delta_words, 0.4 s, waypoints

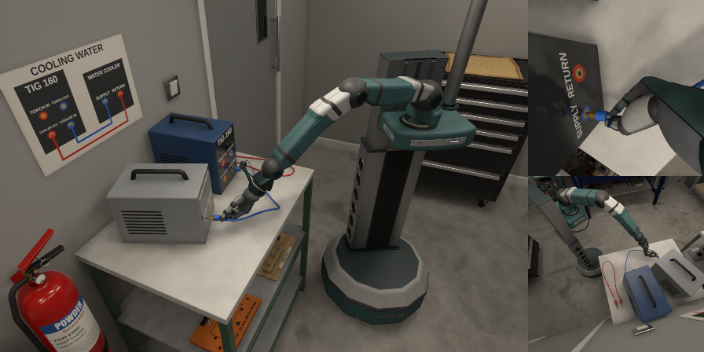R -160 799 857, -79 19 -58, 2 96 29, 0, tips 15 39 124, 16 57 125, 7 44 64. Base. Camera 1725, -2 59 81, 100 3 0

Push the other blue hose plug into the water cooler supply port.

R left 9 up 2 away 2 tipaway 0t503527487i505476488m500500499 B500500500
